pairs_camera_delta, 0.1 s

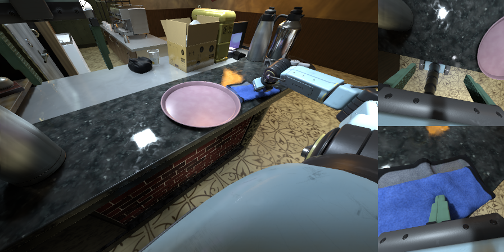R 390 -206 728, 15 9 98, 96 -27 -12, 0. L -221 -110 248, 0 70 71, 82 -41 40, 110. Camera 1397, 0 -70 -71

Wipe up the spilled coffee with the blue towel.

R: position x=+0 y=+0 z=+3 rotation rx=-0.1 ry=+0.0 rz=-0.1 | L: position x=+0 y=+0 z=+1 rotation rx=-0.1 ry=+0.0 rz=+0.0
